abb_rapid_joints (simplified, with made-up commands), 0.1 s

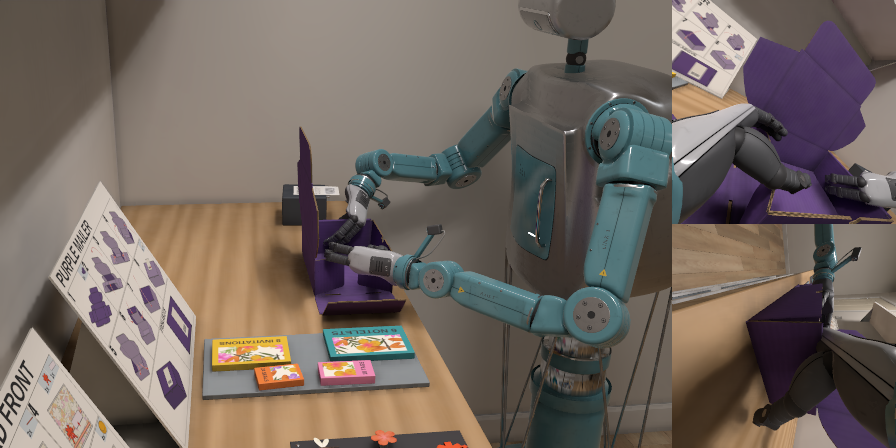R joints 21 42 -22 110 68 -50 -81, 514 -196 27, 67 6 -74, -3 100 5, 44, tips 17 -6 123, 22 52 125, 4 53 124. L joints 23 26 -44 103 13 -8 93, 498 -13 78, 17 -97 -17, -98 -15 -13, 68, tips 19 -6 125, 21 -89 126, 7 -90 125. Torso joints 275. Base. Camera 763 1417 627, -15 -93 -32, -99 15 2
T_ROB_R: MoveAbsJ [21.4,42.2,-21.9,110.5,67.6,-50.5,-81.3], v10, fine, tool0;
T_ROB_R: g_MoveTo 43.7;
T_ROB_R: Set_thumb [16.6,-6.3,123.0];
T_ROB_R: Set_index [22.2,52.3,124.7];
T_ROB_R: Set_middle [4.0,52.5,123.6];
T_ROB_L: MoveAbsJ [22.7,25.8,-44.5,103.2,13.3,-8.3,93.0], v10, fine, tool0;
T_ROB_L: g_MoveTo 68.0;
T_ROB_L: Set_thumb [18.9,-6.4,124.8];
T_ROB_L: Set_index [21.3,-89.0,125.6];
T_ROB_L: Set_middle [6.7,-89.9,125.4];
Set_torso [275.1];
Set_base [0.0,0.0,0.0];

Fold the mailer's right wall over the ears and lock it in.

T_ROB_R: MoveAbsJ [19.9,41.9,-22.0,108.6,68.1,-47.9,-85.3], v150, fine, tool0;
T_ROB_R: g_MoveTo 40.8;
T_ROB_R: Set_thumb [16.6,-6.2,123.0];
T_ROB_R: Set_index [21.8,49.5,123.7];
T_ROB_R: Set_middle [4.1,49.4,121.1];
T_ROB_L: MoveAbsJ [22.7,25.5,-44.7,101.9,13.5,-7.7,93.1], v80, fine, tool0;
T_ROB_L: g_MoveTo 69.4;
T_ROB_L: Set_thumb [15.5,-5.3,124.2];
T_ROB_L: Set_index [21.2,-88.6,125.6];
T_ROB_L: Set_middle [4.5,-89.7,125.4];
Set_torso [273.8];
Set_base [0.1,-0.3,0.0];
